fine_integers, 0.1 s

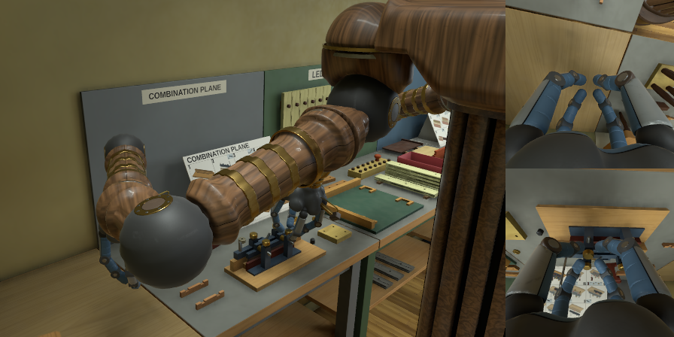R 454 77 114, 36 5 -93, 55 80 25, 34, tips 0 -27 179, 28 0 179, 0 27 179, -28 0 179. L 399 574 169, 0 0 -100, -47 -88 0, 25, tips 0 22 179, 23 0 179, 0 -23 179, -22 0 179. Base. Camera -450 874 728, 76 -55 -33, -58 -81 1
45421,7741,11428,8737,26618,2241,3410,0,-2675,17880,2757,-7,17876,43,2696,17871,-2770,-12,17873,39852,57404,16862,30458,-7597,10,2507,0,2215,17885,2271,12,17898,22,-2252,17893,-2245,18,17901,0,0,0

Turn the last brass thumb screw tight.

45747,7549,11138,8879,27905,1420,3405,0,-2671,17884,2728,17,17884,42,2699,17867,-2746,-11,17784,39854,57269,16940,30468,-7607,3,2519,0,2240,17897,2258,13,17900,22,-2242,17896,-2236,19,17905,0,24,-1
